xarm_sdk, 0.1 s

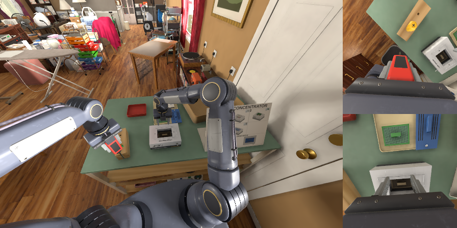R 520 -75 123, 1 0 -100, -11 -99 0, 57. L 331 176 276, 0 0 -100, 57 -82 0, 42. Base. Camera 41 -10 737, 65 -16 -74, -24 -97 0
right.set_servo_cartesian([519.8, -74.7, 123.4, -179.9, -0.7, -6.5])
right.set_gripper_position(439)
left.set_servo_cartesian([330.7, 176.0, 275.6, 179.9, 0.2, 35.1])
left.set_gripper_position(324)
base.move(0.0, 0.0, 0.0)

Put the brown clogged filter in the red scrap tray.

right.set_servo_cartesian([481.1, -71.6, 123.6, -179.9, -0.2, -6.5])
left.set_servo_cartesian([330.6, 176.2, 276.4, 179.9, 0.1, 35.1])
left.set_gripper_position(220)
base.move(-0.1, -0.2, 0.0)
